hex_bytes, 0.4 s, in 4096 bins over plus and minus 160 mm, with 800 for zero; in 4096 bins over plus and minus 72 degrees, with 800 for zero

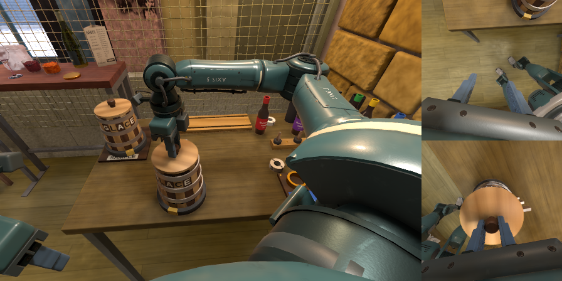R -99 354 371, 0 100 0, 20 0 98, 25. L -264 325 101, 3 99 12, 98 -1 -22, 60. Base. Head -43 41. Camera 1425, 0 66 75, 100 0 0

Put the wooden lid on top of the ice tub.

7FD8087C78037FE804FFF800800800800800800755800800800800800
